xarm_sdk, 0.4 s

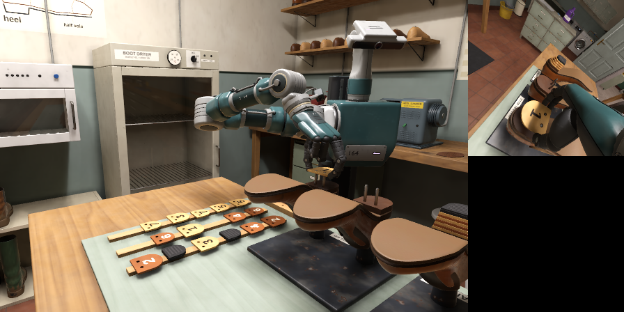R 413 -206 1016, 1 2 -100, 79 61 2, 54, tips 15 10 124, 24 79 125, 6 79 125, -10 43 57, -22 41 52. Base. Camera 1098 -396 1208, -97 -3 -23, -3 100 1
arm.set_servo_cartesian([412.8, -206.4, 1015.6, 178.8, -0.6, 127.9])
arm.set_gripper_position(477)
arm.move_thumb(14.8, 10.2, 124.3)
arm.move_index(23.5, 79.1, 125.4)
arm.move_middle(6.0, 78.9, 125.3)
arm.move_ring(-10.4, 42.6, 57.1)
arm.move_little(-21.6, 41.2, 52.1)
base.move(0.0, 0.0, 0.0)

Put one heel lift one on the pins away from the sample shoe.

arm.set_servo_cartesian([412.7, -206.5, 1001.8, 178.8, -0.7, 127.4])
arm.set_gripper_position(348)
arm.move_thumb(14.9, 16.6, 124.3)
arm.move_index(23.5, 76.1, 125.4)
arm.move_middle(5.9, 74.2, 124.4)
arm.move_ring(-10.5, 42.0, 57.8)
arm.move_little(-21.7, 40.7, 52.7)
base.move(-0.1, -0.1, 0.0)
